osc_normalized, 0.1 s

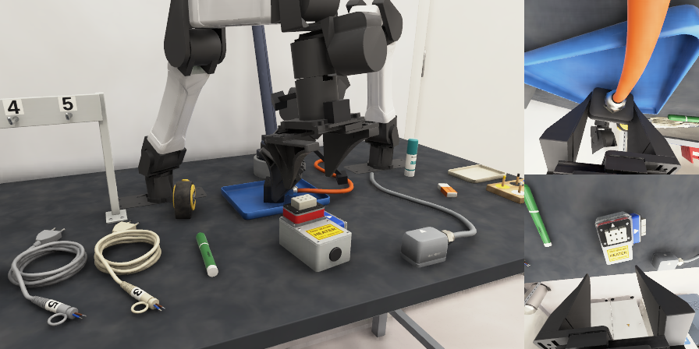R 418 -116 144, 14 8 -99, -16 99 6, 75. L 179 -62 21, -29 -58 -76, 89 -46 1, 60. Camera 937 -392 347, -88 34 -33, 36 93 -1

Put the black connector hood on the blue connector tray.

[-0.072, -0.072, 0.035, 0.028, -0.035, -0.002, -1.00, -0.001, -0.003, 0.000, -0.008, 0.002, -0.002, -0.33]
